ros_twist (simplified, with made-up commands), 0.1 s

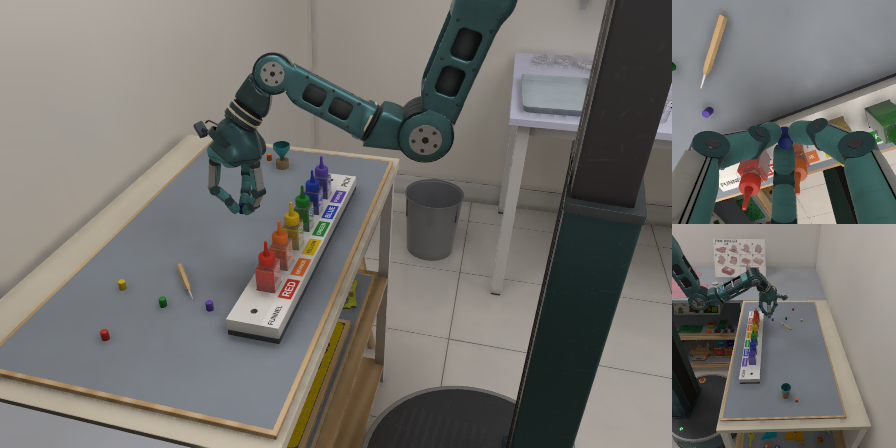R 466 132 150, 1 2 -100, -74 -68 -2, 8, tips 0 -12 152, 12 7 152, -11 6 152. Base. Camera -29 949 706, 30 -79 -54, -93 -36 -1

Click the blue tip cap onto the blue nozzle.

twist: {linear: {x: -0.030, y: -0.238, z: 0.046}, angular: {x: -0.02, y: 0.02, z: -0.55}}
gripper: {position: 0.000}
thumb: {thumb_x: 0.000, thumb_y: 0.000, thumb_z: 0.000}
index: {index_x: 0.000, index_y: 0.000, index_z: 0.000}
middle: {middle_x: 0.000, middle_y: 0.000, middle_z: 0.000}
cmd_vel: {linear: {x: 0.000, y: 0.000}, angular: {z: 0.00}}
